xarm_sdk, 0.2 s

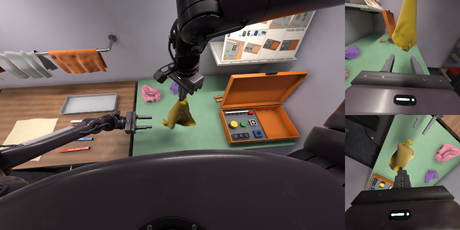R 385 -71 355, 0 0 -100, 81 58 0, 2. L 388 91 142, -1 -99 -12, -100 1 0, 44. Base. Head -6 62. Camera 119 -5 709, 47 -5 -88, -10 -99 0
right.set_servo_cartesian([385.5, -71.0, 355.2, -179.7, 0.0, 125.6])
right.set_gripper_position(15)
left.set_servo_cartesian([388.4, 90.5, 142.3, 178.6, -82.9, -89.1])
left.set_gripper_position(340)
base.move(0.0, 0.0, 0.0)
head.move(-5.8, 61.8)

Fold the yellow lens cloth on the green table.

right.set_gripper_position(0)
left.set_servo_cartesian([388.2, 90.5, 142.3, 178.8, -82.9, -89.3])
base.move(0.1, -0.2, 0.0)
